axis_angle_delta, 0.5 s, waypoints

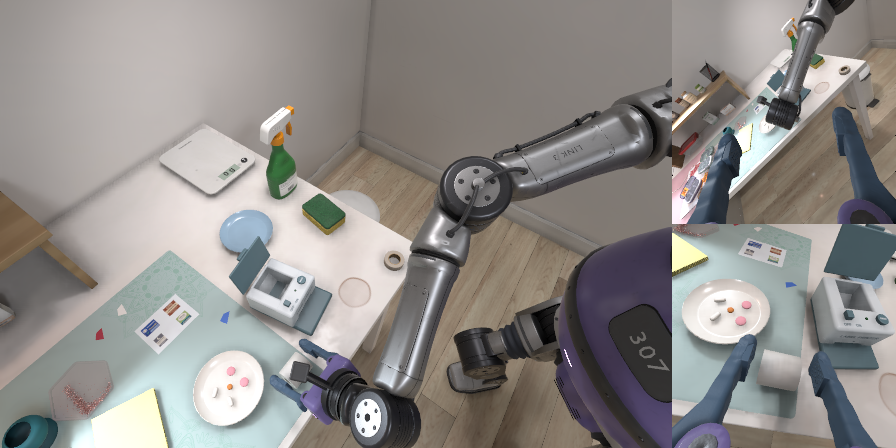R 651 -98 61, 55 -56 -62, -71 -70 0, 60. L 425 142 299, 45 -82 -36, -88 -33 -34, 100. Camera 616 71 695, -11 -58 -81, -99 15 2

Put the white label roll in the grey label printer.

right position: 0.0 -0.1 -0.6; rotation: 0.49 -0.35 0.80 0.1; gripper: 4.0
left position: 0.0 0.0 0.0
